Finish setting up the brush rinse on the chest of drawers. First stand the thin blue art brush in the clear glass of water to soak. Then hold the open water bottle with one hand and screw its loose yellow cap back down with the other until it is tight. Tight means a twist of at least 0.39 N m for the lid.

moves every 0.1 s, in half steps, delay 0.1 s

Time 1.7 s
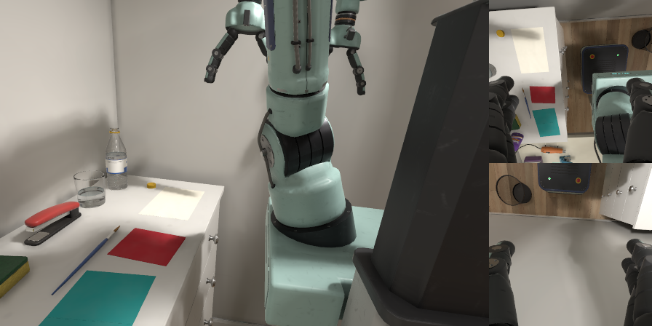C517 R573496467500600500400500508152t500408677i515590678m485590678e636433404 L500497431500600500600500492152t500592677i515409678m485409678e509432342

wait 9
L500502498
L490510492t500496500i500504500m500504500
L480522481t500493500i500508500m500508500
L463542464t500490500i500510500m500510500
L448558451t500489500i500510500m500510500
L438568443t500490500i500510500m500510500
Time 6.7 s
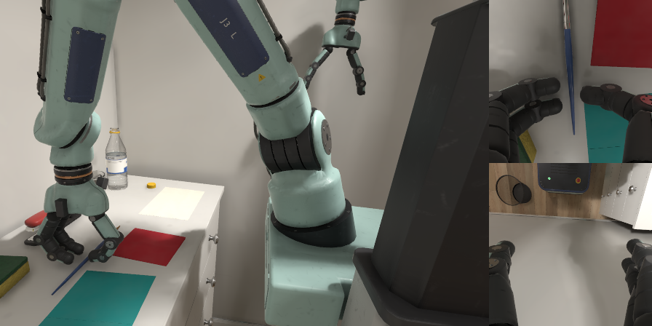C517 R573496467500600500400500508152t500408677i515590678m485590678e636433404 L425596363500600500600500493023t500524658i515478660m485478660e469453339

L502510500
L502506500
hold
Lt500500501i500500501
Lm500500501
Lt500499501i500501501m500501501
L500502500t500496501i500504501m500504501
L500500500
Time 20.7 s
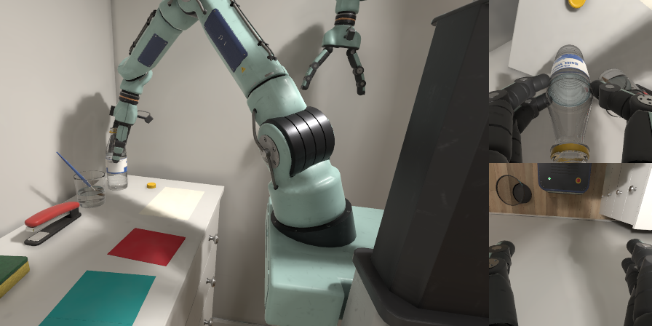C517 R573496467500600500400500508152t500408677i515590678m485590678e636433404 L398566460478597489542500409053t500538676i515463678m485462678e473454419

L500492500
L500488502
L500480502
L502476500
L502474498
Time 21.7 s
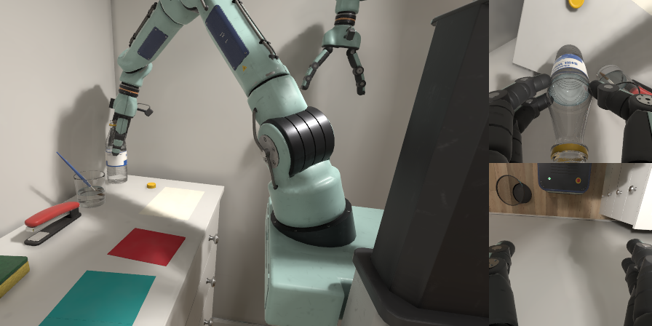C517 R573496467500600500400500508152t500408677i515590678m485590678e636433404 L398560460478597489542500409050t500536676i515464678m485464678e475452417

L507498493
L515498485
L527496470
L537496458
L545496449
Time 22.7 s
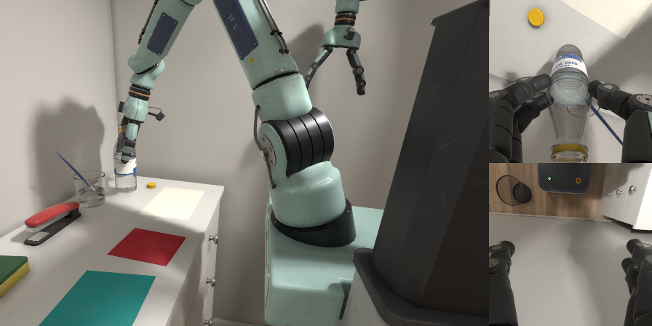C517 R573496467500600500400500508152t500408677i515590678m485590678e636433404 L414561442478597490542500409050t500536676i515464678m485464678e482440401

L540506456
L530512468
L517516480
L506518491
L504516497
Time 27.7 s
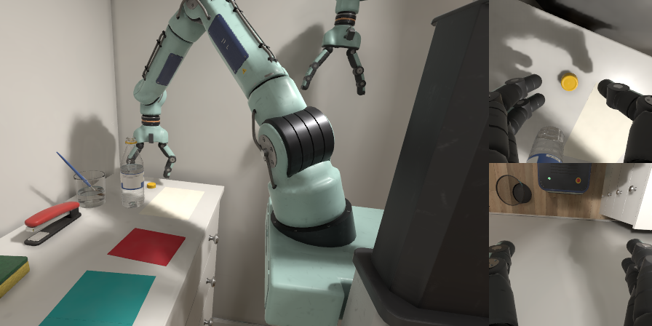C517 R573496467500600500400500508152t500408677i515590678m485590678e636433404 L425587467500600500595500532075t500549677i515452678m485452678e475457426

L500522498t500493500i500506500m500506500
L500514498t500494499i500505499m500505499
Lt500499500i500501500m500501500
L502504502t500496500i500504500m500504500
Lt500495500i500504500m500504500
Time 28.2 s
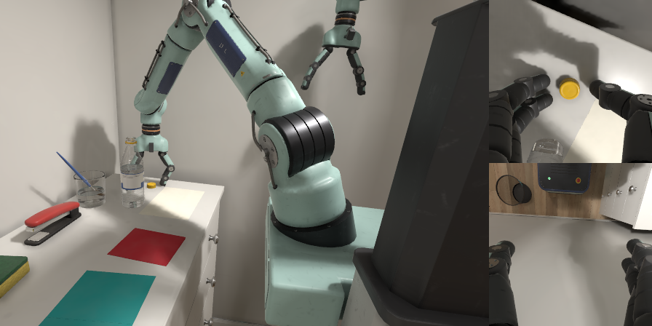C517 R573496467500600500400500508152t500408677i515590678m485590678e636433404 L425592467500600500595500532053t500538676i515462678m485462678e474460428

Lt500486497i500511498m500511498
L500504500t500479494i500516496m500516496
L500502500t500483495i500513497m500513497
L500498502t500491498i500509499m500509499
Lt500498501i500503501
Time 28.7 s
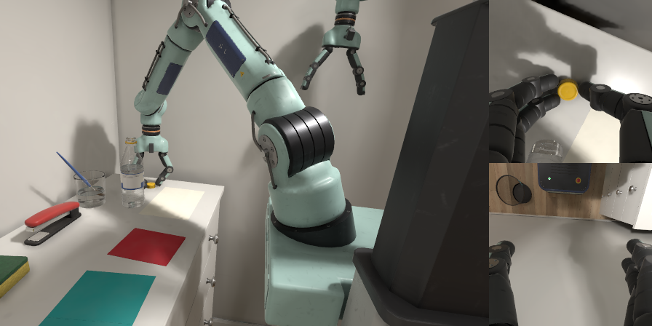C517 R573496467500600500400500508152t500408677i515590678m485590678e636433404 L425593467500600500595500532023t500521672i515476675m485475675e474460428

Lt500503502i500498502m500502501
Lt500501501i500499501
Lt500499501m500502501
Lt500500501m500500501
Li500500501
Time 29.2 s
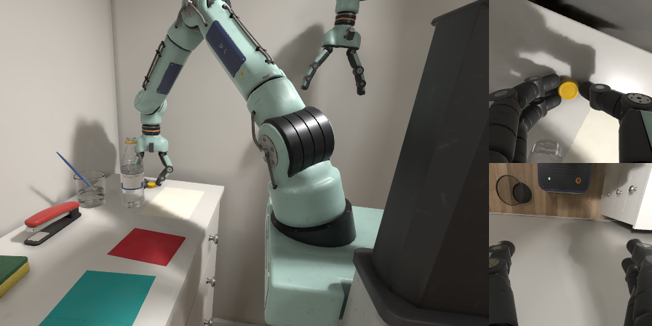C517 R573496467500600500400500508152t500408677i515590678m485590678e636433404 L425593468500600500595500532024t500523675i515477677m485475677e474460428

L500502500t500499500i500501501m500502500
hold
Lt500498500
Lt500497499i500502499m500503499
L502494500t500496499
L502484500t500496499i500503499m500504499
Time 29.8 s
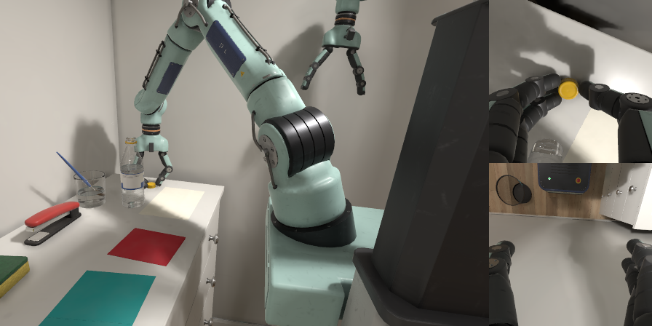C517 R573496467500600500400500508152t500408677i515590678m485590678e636433404 L425592468500600500595500532023t500523675i515477677m485476678e474460428

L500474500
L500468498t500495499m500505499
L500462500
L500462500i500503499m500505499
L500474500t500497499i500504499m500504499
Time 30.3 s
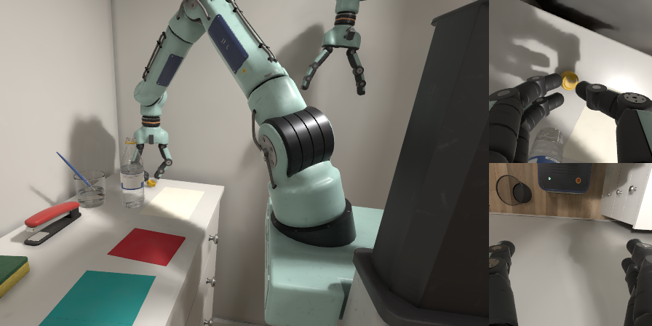C517 R573496467500600500400500508152t500408677i515590678m485590678e636433404 L425584468500600500595500532016t500518674i515480677m485480677e476456425

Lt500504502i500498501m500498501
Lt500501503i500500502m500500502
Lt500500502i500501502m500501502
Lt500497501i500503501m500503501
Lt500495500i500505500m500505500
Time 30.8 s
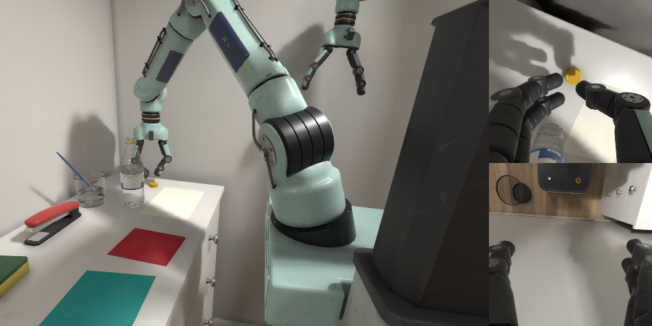C517 R573496467500600500400500508152t500408677i515590678m485590678e636433404 L425582467500600500595500532015t500518677i515481678m485481678e477455424

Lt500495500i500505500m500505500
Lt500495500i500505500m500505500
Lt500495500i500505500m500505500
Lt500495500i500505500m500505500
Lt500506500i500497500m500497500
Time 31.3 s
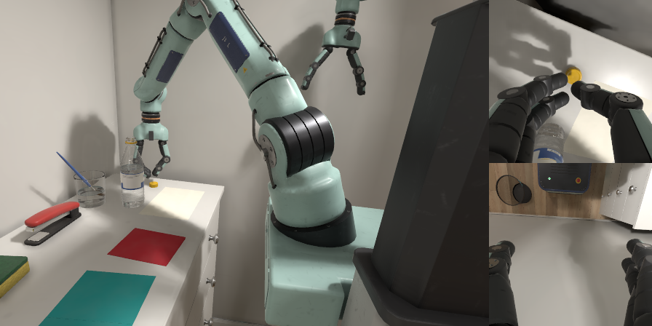C517 R573496467500600500400500508152t500408677i515590678m485590678e636433404 L425582467500600500595500532001t500511677i515488678m485488678e477455424

L500500502t500511500i500492500m500492500
L503502506t500514500i500488500m500488500
L503502507t500513500i500487500m500487500
L503502507t500512500i500487500m500487500
L503502506t500511500i500488500m500488500
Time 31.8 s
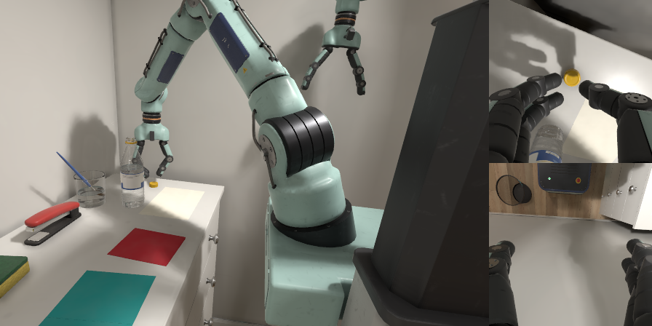C517 R573496467500600500400500508152t500408677i515590678m485590678e636433404 L425583468500600500595500532026t500525677i515477678m485477678e477455425

L503504506t500508500
L503506507
L503516506
L502528502
L500534500
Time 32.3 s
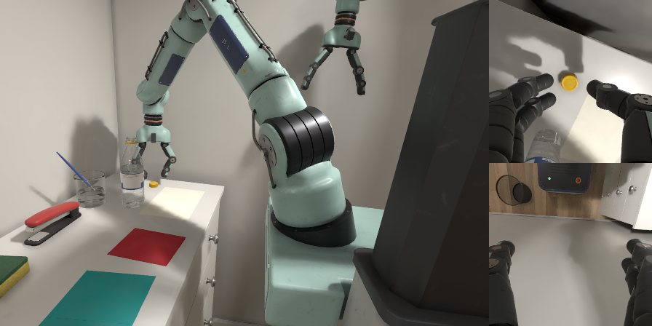C517 R573496467500600500400500508152t500408677i515590678m485590678e636433404 L426586470500600500595500532045t500535677i515467678m485467678e477456426

L500532500
L500526500
L502518500
L500510500
hold
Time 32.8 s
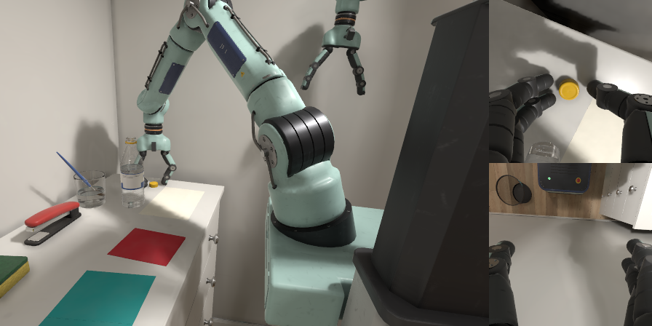C517 R573496467500600500400500508152t500408677i515590678m485590678e636433404 L426592470500600500595500532045t500535677i515467678m485467678e475460430

Lm500499500
hold
Li500499500
Lt500496500i500503500m500503500
L500500500t500495500i500505500m500505500
hold
Lt500495500i500505500m500505500
Lt500495500i500505500m500505500
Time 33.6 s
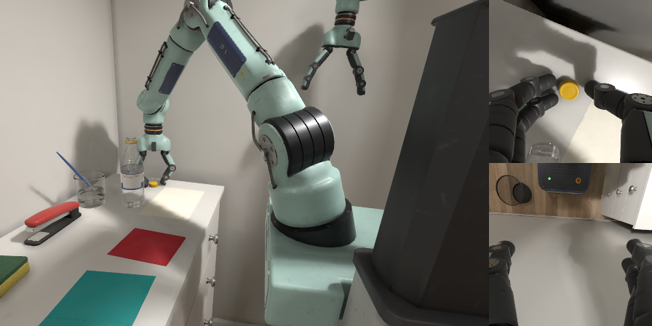C517 R573496467500600500400500508152t500408677i515590678m485590678e636433404 L426592470500600500595500532037t500531677i515471678m485471678e475460430

L500502498t500495500i500505500m500505500
Lt500495500i500505500m500505500
Lt500495500i500505500m500505500
Lt500495500i500505500m500505500
Lt500499500i500505500m500499500
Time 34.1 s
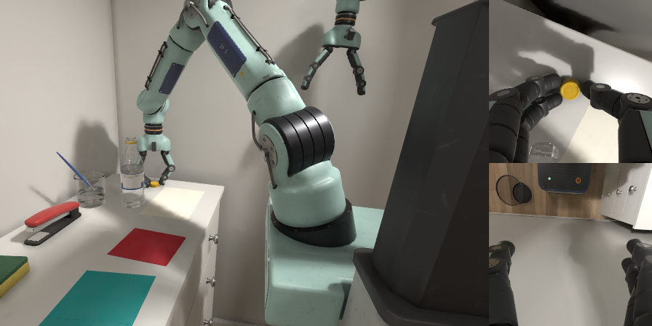C517 R573496467500600500400500508152t500408677i515590678m485590678e636433404 L426592470500600500595500532025t500526677i515478678m485477678e475460429

Li500505500m500499500
Li500505500
L500504500t500498500i500501500m500501500
Lt500495498i500501499m500504499
L500500500t500491497i500503498m500506498
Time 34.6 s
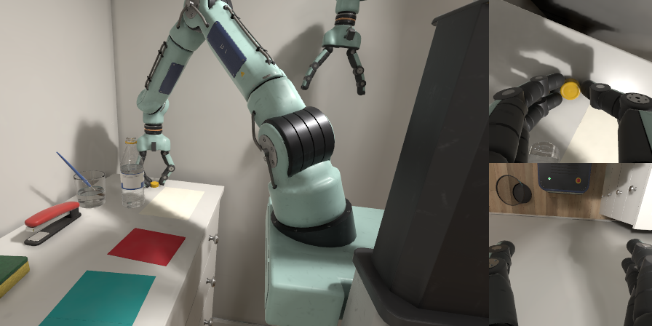C517 R573496467500600500400500508152t500408677i515590678m485590678e636433404 L426592470500600500595500532024t500526677i515482678m485477678e475460429

L498492498t500489497i500506498m500507498
L500478500t500491497i500506498
L500468500m500507498
L502462500i500506498
L500462500
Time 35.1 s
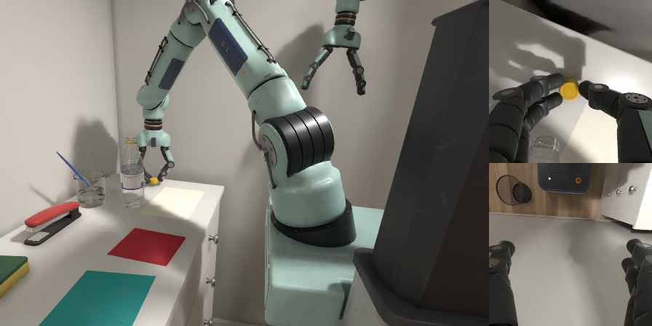C517 R573496467500600500400500508152t500408677i515590678m485590678e636433404 L426587470500600500595500533020t500523676i515482678m485477678e476458428

L500468500
hold
L500496500
hold
hold
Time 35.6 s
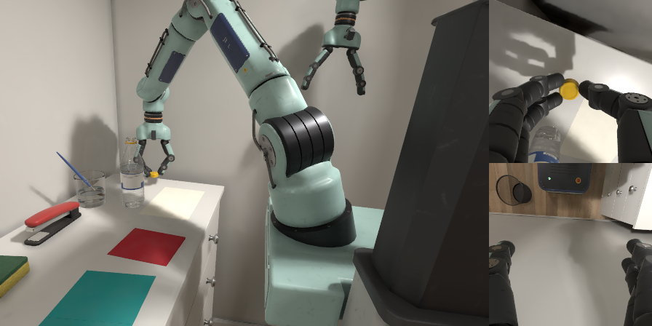C517 R573496467500600500400500508152t500408677i515590678m485590678e636433404 L426582470500600500595500532020t500523676i515482678m485477678e477455425

R485508497496504503500t500503500i500497500m500497500 L499480496500486500500
R466518492491508508500t500507500i500493500m500493500 L498458492500470500500
R438534487484514513500t500510500i500490500m500490500 L497428486500450500500
R417546481479520518500t500511500i500490500m500490500 L499408482500434498500
R402554478478522521500t500509500i500490500m500490500 L496394480500426500500
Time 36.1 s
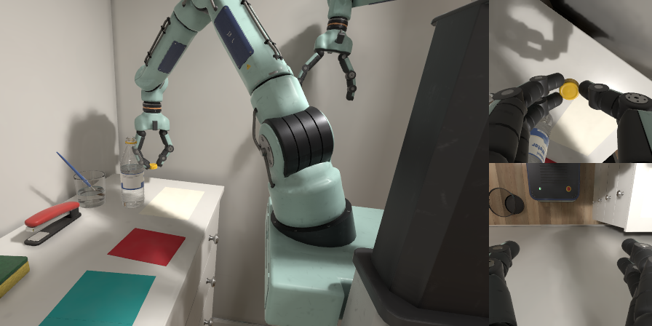C517 R563501465493599492402495516142t500417677i515581679m485581679e633435408 L426571468500600500582500557020t500523676i515482678m485477678e480451422

R398554477476524521500t500508500i500490500m500490500 L496392478498424500500
R398554477476524521500t500506499i500490499m500490499 L497392476498422498500
R398556479476524523500t500506499i500490499m500490499 L497394476500422498500
R396558477474524525500t500506500i500489500m500489500 L496404470500424498500
R398558477474524525500t500507500i500489500m500489500 L497420462498428498500
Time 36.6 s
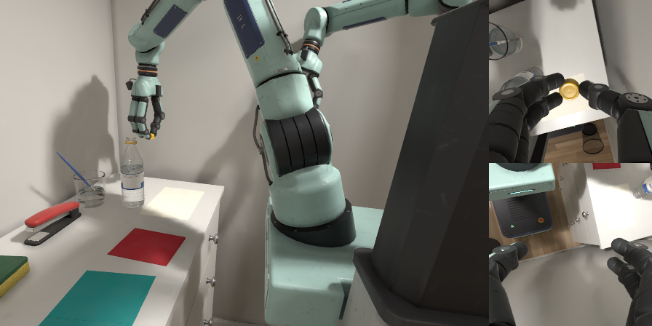C517 R536516458472593474410484540115t500428676i515566678m485566678e624442418 L425543462500600501526499597020t500523676i515482678m485477678e488440410

R398556477476526523500t500508500i500489500m500489500 L496452448498432498500
R398556477476526523500t500508500i500495500m500495500 L493480434498436500500
R395556475476524523500t500509500i500496500m500496500 L494494426498440500500
R398558477476524523500t500509500 L494498426500442500500
R398558477474526525500t500499500i500496500m500496500 L496500427500442498500
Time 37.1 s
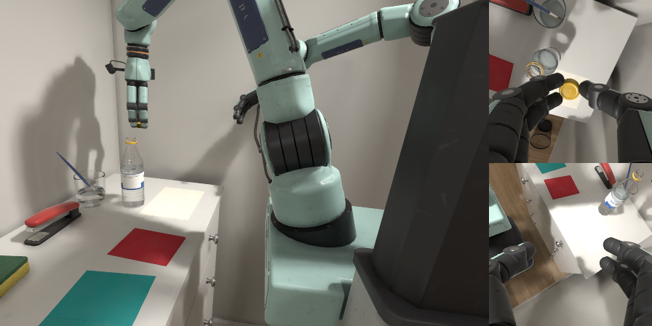C517 R508531452449578463424480562093t500440677i515555678m485555678e615452428 L423534445500600500466499594020t500523676i515482678m485477678e489435394

R397558475474526525500t500506500i500490500m500490500 L497500429498444498500
R397558475476526523500t500499500i500499500m500499500e467556539 L497500444498456500500
R398558477476526523500t500504500e465566539 L497500462498470500500
R397558475476526523500 L498500480500484500500
R400560477476526523500
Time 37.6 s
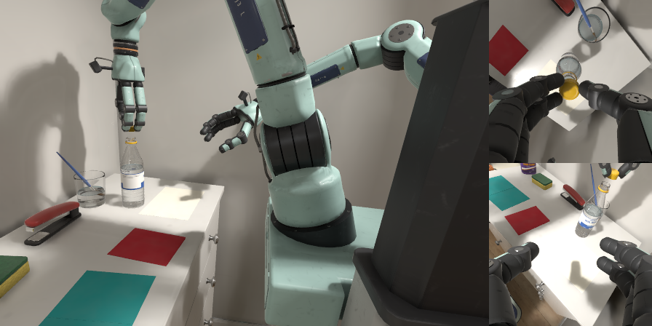C517 R480546445427556461444484581086t500444677i515552678m485552678e605467439 L422534431500600500432500574020t500523676i515482678m485477678e486434377

R404556476476526523500
R408552477478524523500i500501500m500501500
R410548479479522520500e468618537
R413548480479522520500e464618523
R425542480483520518500e469612516
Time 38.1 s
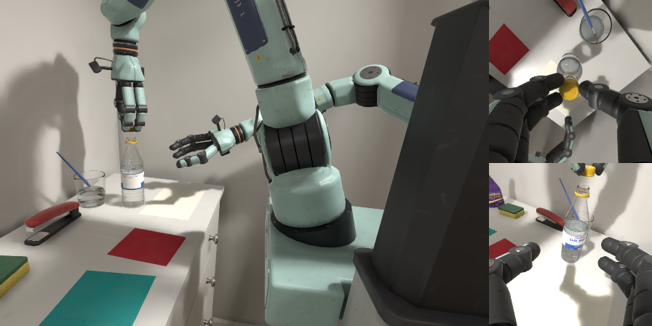C517 R454559439412534468464494593086t500445677i515553678m485553678e596494449 L422534431500600500432499573020t500523676i515482678m485477678e485435375

R444534484486516513500
R466520492491512508500
R485508499497506505500 Lt500493498i500507497m500508497
R496500501
hold
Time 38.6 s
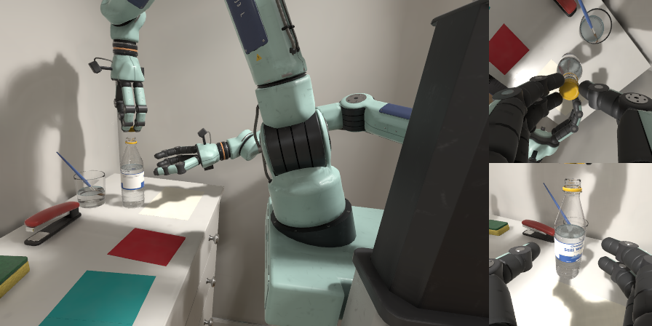C517 R443565437406525475474500597086t500445677i515553678m485553678e590514452 L422534431500600500432500573020t500523676i515483677m485478678e485435376

hold
R491502496t500503500i500497500m500497500
R480506494t500505500i500495500m500495500
R463510489
R451512487t500505500i500495500m500495500
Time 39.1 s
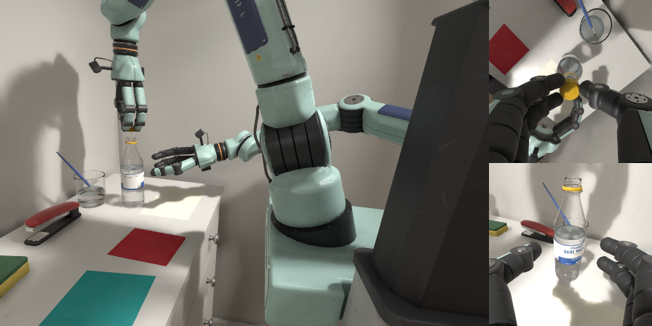C517 R440566436406524475474500597080t500448677i515550678m485550678e588515451 L422534431500600500432500573020t500524677i515483677m485478678e485435376

R448514484i500497500m500497500
R452514485t500510499i500493500m500493500 Li500505499
R459510490t500501500i500499500m500499500
R468510492
R478504494
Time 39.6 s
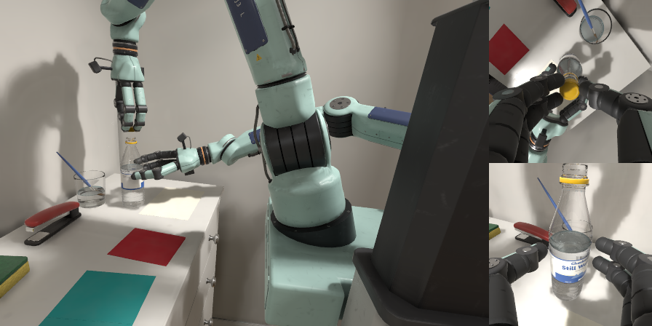C517 R428570432407524474474500596067t500455676i515545678m485545678e575518441 L422534431500600500432499573020t500524677i515483678m485478678e485435376

R487502498
R496502499
hold
hold
hold
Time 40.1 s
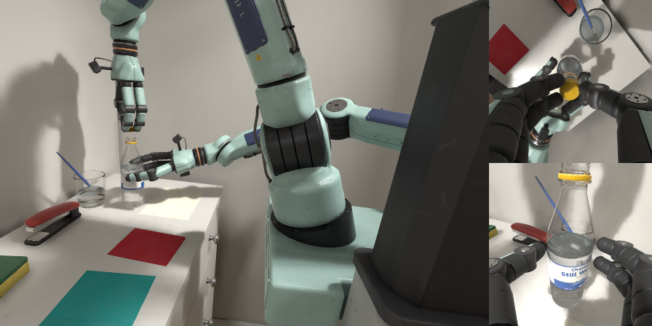C517 R425570431406524475474500597071t500452677i515546678m485546678e572519439 L422534431500600500432500573020t500524677i515483678m485478678e485435376

Rt500504500i500497500m500497500
R500502500t500505500i500495500m500495500
Rt500505500
Rt500505500i500495500m500495500
Rt500500499i500495500m500495500
Rt500499500i500495500m500495500
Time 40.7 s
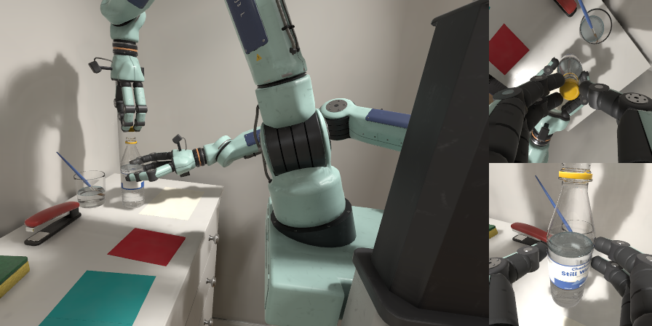C517 R425570431406524475474500597062t500457677i515541678m485541678e572519439 L422534431500600500432500573020t500524677i515483678m485478678e485435376

Ri500501500m500495500
Rt500506500i500498500m500498500
Rt500516497i500492498m500493498
Rt500524495i500484497m500486497
R500500502t500524494i500483496m500483496
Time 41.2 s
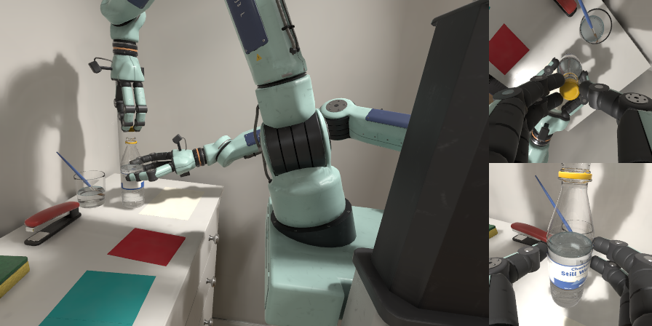C517 R425570431406524475474500597058t500458677i515539678m485538678e572519439 L422534431500600500432500573020t500524677i515483678m485478678e485435376

Rt500524494i500481496m500481496
Ri500481496
hold
hold
L502508502t500493498i500505498m500506498
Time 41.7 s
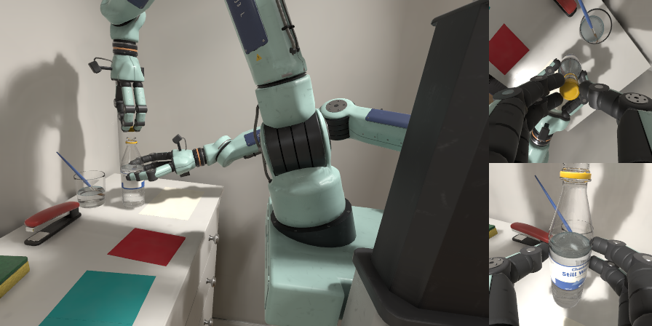C517 R425570432406524475474500597052t500461676i515536677m485536678e572519439 L422534431500600500432500573020t500524677i515483678m485478678e485435376

L503516504t500494498
L503518504
L502518502i500504498
L502518500
L500516498t500494498
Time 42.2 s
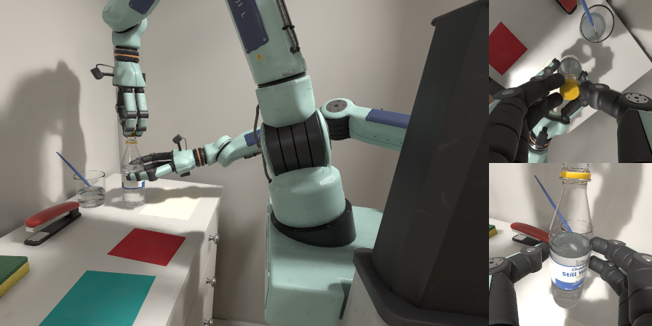C517 R425570432406524475474500597052t500461676i515536677m485536678e572519439 L422538431500600500432500573021t500524677i515483677m485478678e486434378

L500514500i500504499m500505499
L500512500500502500500
L500508500500512500500
L500504500500526500500
L500504502500550500500
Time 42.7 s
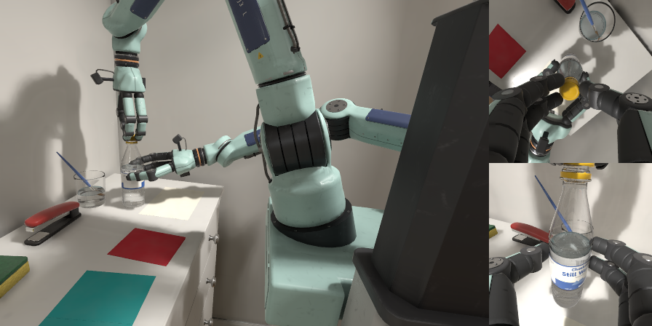C517 R425570432406524475474500597052t500461676i515536677m485535678e572519439 L422541431500600500436500577021t500524676i515483677m485478678e486434381

L501504504500572500500
L501506504500582500500
L500506502500584500500
R500500500 L500506502500586500500
L503506504500586500500
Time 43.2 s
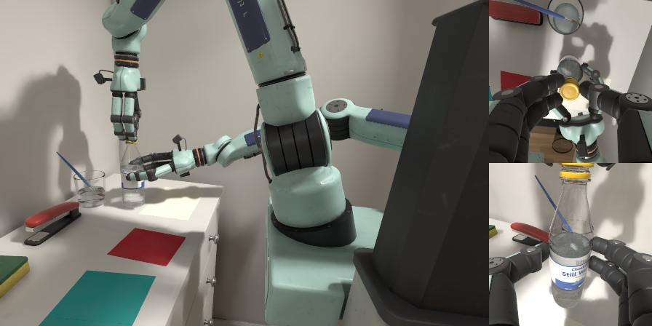C517 R425570431406524475474500597052t500461676i515536677m485535678e572519439 L422541431500600500497500600020t500523676i515483677m485478678e486434383

L503508504500586500500
L503508504500586500500
L502508502500586500500
L502508502500588500500
L502510502502588500500
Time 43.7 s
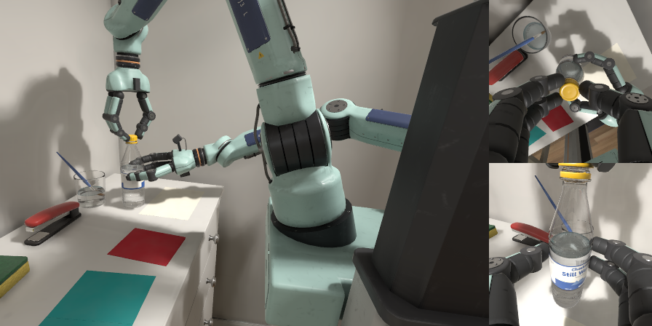C517 R425570431406524475474500597052t500461676i515536677m485535678e572519439 L423542432500600500569500573020t500523676i515483677m485478678e486434383

L502510502502588500500
L504510501500588500500
L504510499500588500500
L504510499500588500500
L502510500500582500500
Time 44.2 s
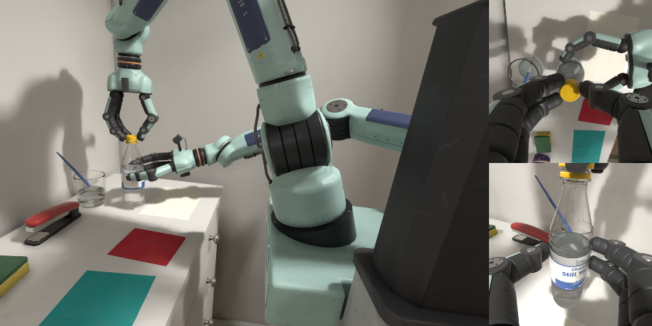C517 R425570432406524475474500597052t500461676i515536677m485535678e572519439 L423542432500600500600500501020t500523676i515483677m485478678e486434383

L502510500500572500500
L502508500500564500500
R500500500 L502508500500562500500
L502508500500544500500
L502508500500520500500
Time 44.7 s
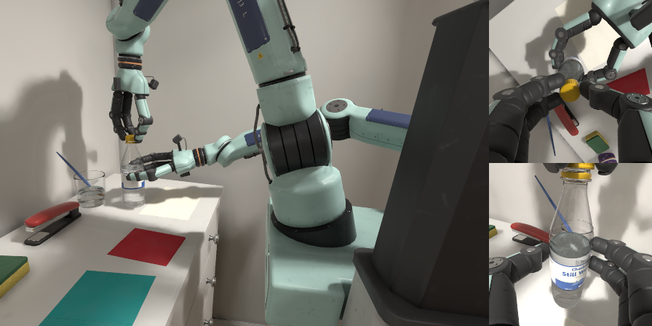C517 R425570432406524475474500597052t500461676i515536677m485536678e572519439 L424542432500600500583500444020t500524676i515484677m485478678e486434382

hold
hold
L500506500500524500500
L502504498500550500500t500490497i500507498m500510497
L502504498500570500500t500482494i500512495m500516494
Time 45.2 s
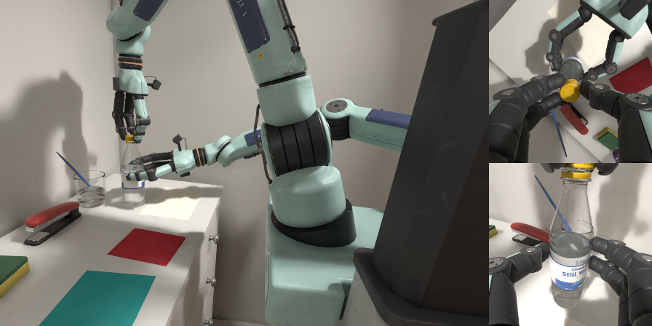C517 R425570432406524475474500597052t500461676i515536677m485535678e572519439 L424542432500600500573500431020t500524676i515484677m485478678e486434381

L502504498500580500500t500479492i500515494m500518493
L502504498500586500500
L502504498500586500500i500512495m500518493
L500504498500586500500
L500502498500584500500
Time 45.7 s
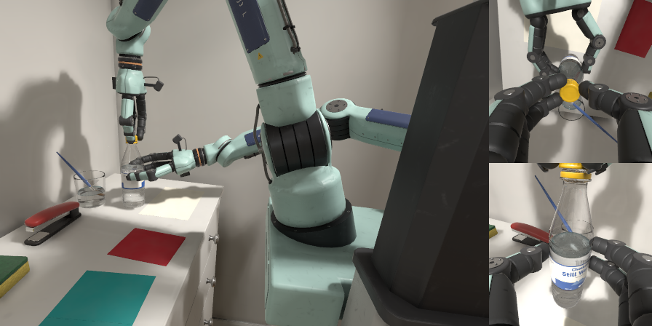C517 R425570432406524475474500597052t500461676i515536677m485536678e572519439 L424542431500600500508500400018t500523676i515486676m485478677e486434380

L500502498500584500500
L500504498500586500500
L500502498500586500500
L500502498500584500500
L500502500500578500500
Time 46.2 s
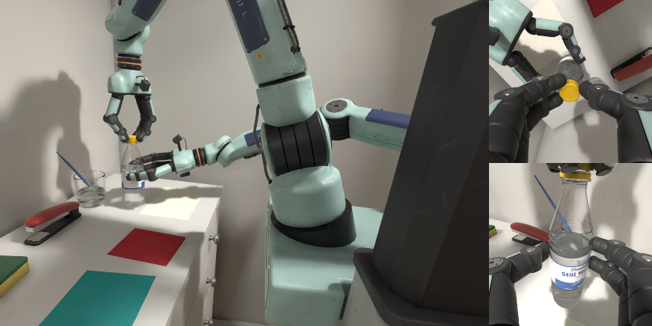C517 R425570432406524475474500597052t500461676i515535677m485535678e572519439 L424542430500600500436500423018t500523676i515485677m485478677e486434380

Ri500485497 L500502500500568500500
L500502500500546500500
hold
hold
Rt500521495i500487498m500486497 L502500502500490498500t500482493i500511496m500516495
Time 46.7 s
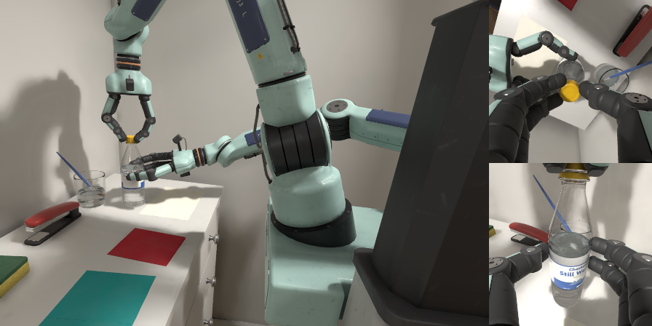C517 R425570432406524476475500597051t500461676i515535677m485535677e572520439 L423543430500600500412500453018t500523676i515486676m485479677e486434380

R500498498t500509498i500494499m500494499 L502500502500478498500t500492497i500505498m500507498
Rt500499500i500499500m500500501 L502500502500474500500t500501500i500500501m500500501
Ri500501500m500501500 L502500500500478500500i500499500m500499500
L502498500500486500500i500499500
R502498500t500500499 L500498502500492500500t500500499i500499499m500499499
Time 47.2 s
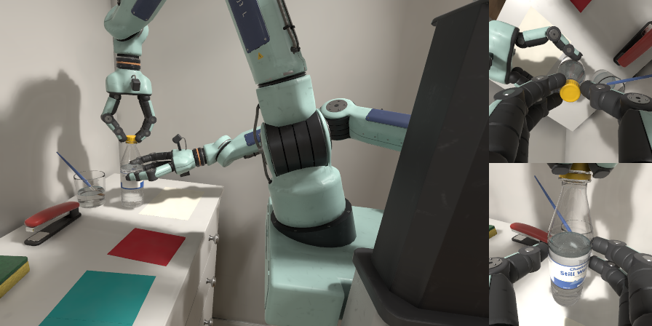C517 R425570431406524475474500597056t500458677i515537678m485537678e572519439 L424542430500600500422500437022t500525676i515485677m485477678e486434380

Rt500499500i500500499m500501500 Lt500501500i500498500m500499500
Rt500495500i500505500m500505500 L502498500t500506500i500492500m500495500
Rt500491500i500510500m500511500 Lt500511500i500482501m500489500
Rt500487500i500514500m500514500 L500496500t500514500i500479501m500486500
R509500504t500491500i500511500 L500490500t500514500i500483501m500486500
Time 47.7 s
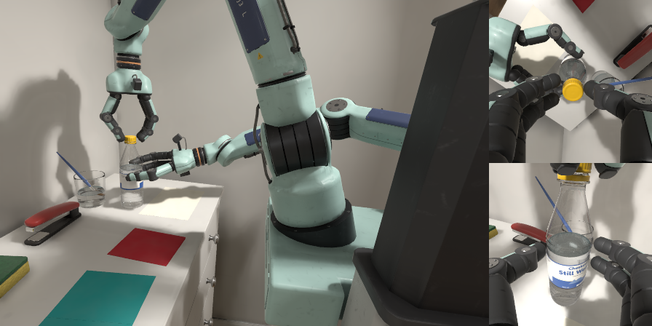C517 R425570431406524475474500597070t500452676i515544678m485544678e572519439 L424542430500600500423500436038t500533676i515474677m485470678e486434380

R520498506t500496500 L500480500t500508500i500489500e493502477
R536494509 L502464500t500503500i500495500m500496500
R547490511 L508452498
R554490516 L520448490
R558488515 L533448481
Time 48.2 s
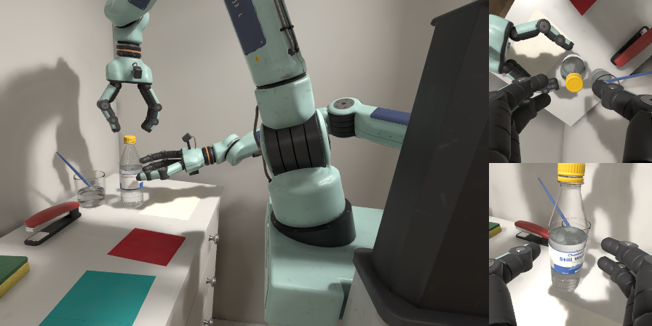C517 R434569434406524475474500597084t500446677i515553678m485552678e579518445 L425534430500600500423500436060t500542676i515460678m485459678e485435372

R562486514 L546448475
R564484516 L552452472
R567482518 L544464477
R565484518 L530476484
R552486514 L517488493
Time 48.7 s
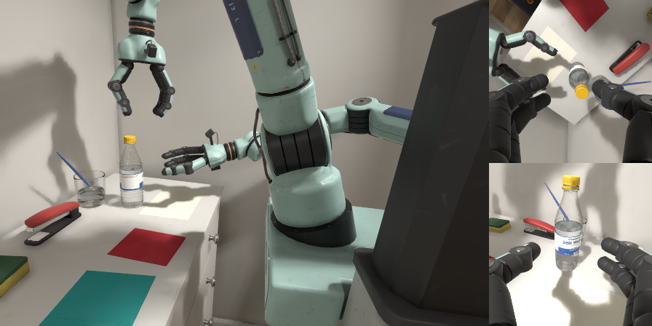C517 R450564438406524475474500597084t500446676i515553678m485552678e597516455 L436522424499600501423500436060t500542676i515460678m485459678e485437352

R534492510
R517496503
hold
hold
hold
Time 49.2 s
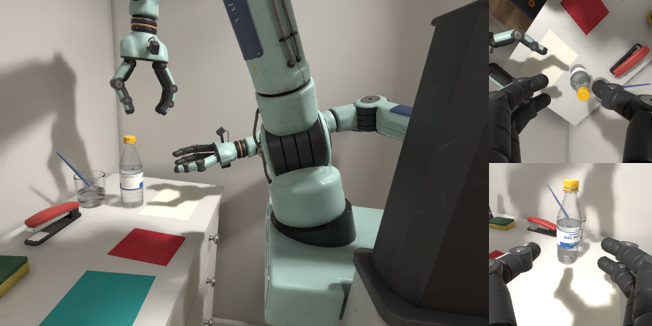C517 R457563440406524475474500597085t500446676i515553678m485552678e605514459 L437521423500600500423500436060t500542676i515460678m485459678e486438350

hold
hold
hold
hold
hold
